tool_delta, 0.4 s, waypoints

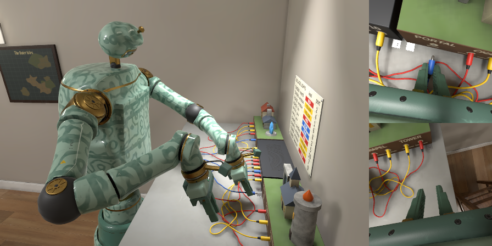R 58 475 538, 34 94 -8, -21 -1 -98, 24. L 217 585 774, 40 91 -8, -21 0 -98, 11. Base. Camera 641, -2 36 93, 100 5 0

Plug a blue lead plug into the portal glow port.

R500499500500500500500 L505498516499501500489 B500500500
